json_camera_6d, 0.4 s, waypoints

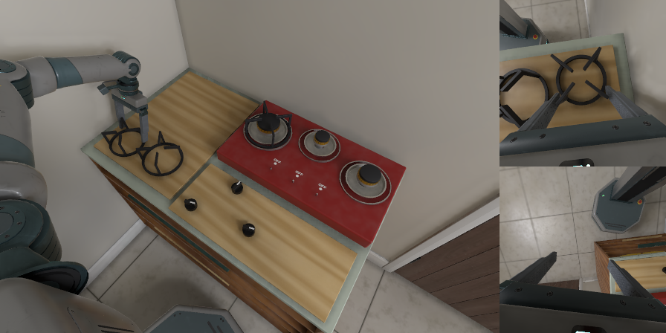R 264 428 352, -1 56 83, -64 -64 43, 128. L -445 -134 1038, -18 74 65, -83 -47 31, 112. Base. Camera 827, 0 -56 -83
{"right": {"position": [0.264, 0.428, 0.352], "rotation": [-0.771, 0.523, -0.363, -0.637, -0.640, 0.430], "gripper": 0.128}, "left": {"position": [-0.445, -0.134, 1.038], "rotation": [-0.532, 0.478, -0.699, -0.827, -0.470, 0.308], "gripper": 0.112}, "base": [0.000, 0.000, 0.000]}

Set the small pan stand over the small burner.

{"right": {"position": [0.264, 0.428, 0.352], "rotation": [-0.771, 0.523, -0.363, -0.637, -0.640, 0.430], "gripper": 0.128}, "left": {"position": [-0.444, -0.139, 1.031], "rotation": [-0.546, 0.468, -0.694, -0.817, -0.482, 0.317], "gripper": 0.085}, "base": [0.000, 0.000, 0.000]}
